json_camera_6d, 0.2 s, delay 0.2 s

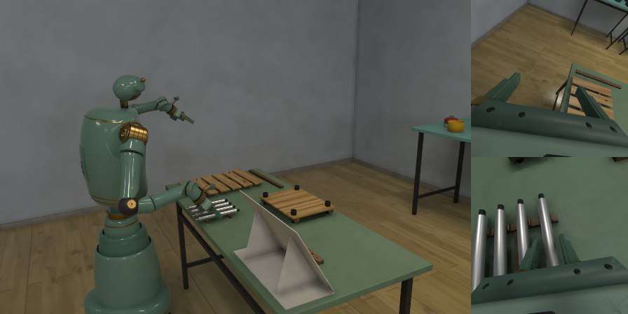R -86 279 1944, 63 62 47, 42 23 -88, 38. L -311 -235 2554, 66 43 62, 59 20 -78, 110. Base. Camera 828, -4 -96 -28
{"right": {"position": [-0.086, 0.279, 1.944], "rotation": [0.656, -0.746, 0.114, 0.420, 0.235, -0.877], "gripper": 0.038}, "left": {"position": [-0.311, -0.235, 2.554], "rotation": [0.462, -0.879, 0.121, 0.594, 0.205, -0.778], "gripper": 0.110}, "base": [0.000, 0.000, 0.000]}

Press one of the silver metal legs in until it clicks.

{"right": {"position": [-0.086, 0.281, 1.945], "rotation": [0.656, -0.746, 0.114, 0.420, 0.234, -0.877], "gripper": 0.038}, "left": {"position": [-0.311, -0.235, 2.554], "rotation": [0.462, -0.879, 0.121, 0.594, 0.205, -0.778], "gripper": 0.110}, "base": [0.000, 0.000, 0.000]}
